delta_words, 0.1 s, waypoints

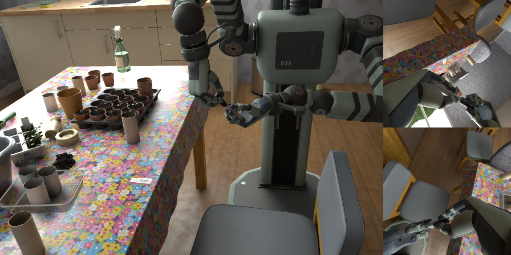R 43 329 741, 53 74 41, -44 65 -62, 4, tips 13 29 104, 20 44 106, 6 48 106, -8 36 47. L 77 377 765, -74 -54 -40, 59 -81 0, 4, tips 12 -29 106, 20 -44 105, 5 -47 105, -9 -35 50. Camera 548, -3 48 88, 100 7 0

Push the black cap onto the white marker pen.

R right 2 down 3 away 2 tipaway 0 close 4t501510497i499495498m499494497r500500500 L left 1 down 1 tipright 1 close 4t501489497i499502500m499505497r500499499
